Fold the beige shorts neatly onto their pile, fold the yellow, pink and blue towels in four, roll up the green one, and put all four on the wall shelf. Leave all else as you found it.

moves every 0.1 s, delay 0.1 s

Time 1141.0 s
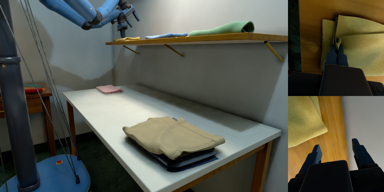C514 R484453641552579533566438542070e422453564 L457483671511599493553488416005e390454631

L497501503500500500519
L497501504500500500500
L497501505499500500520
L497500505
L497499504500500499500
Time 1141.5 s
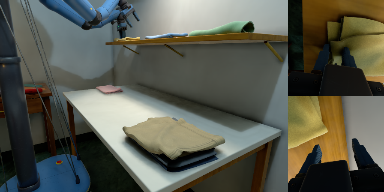C514 R484453641552579533566438542070e422453564 L456483673511599492553487416033e389453633

L498499504500500497500
L499498504501499494504
L500495504502499493500
L500492504502499493500
L501490504502499493500
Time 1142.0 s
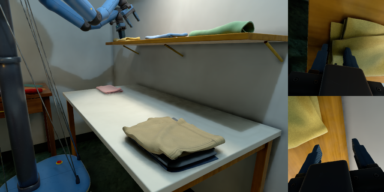C514 R484453641552579533566438542070e422453564 L455482675518598493553484416037e387456633

L502489504502499493503
L502488503502499493500
L502488503501499493500
L501492502
hold
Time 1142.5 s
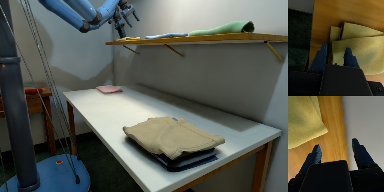C514 R484453641552579533566438542070e422453564 L456476677531595497552480417040e384459634

hold
hold
hold
L502502500499500502497
L503505501498500503500
L503507502498501504500
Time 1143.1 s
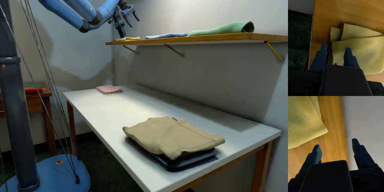C514 R484453641552579533566438542070e422453564 L456476677532595496552479417040e384458634

L502507502497501505496
L501506501497501504500
L501506500498501504500
L500505500498500504500
L500505500497500504500
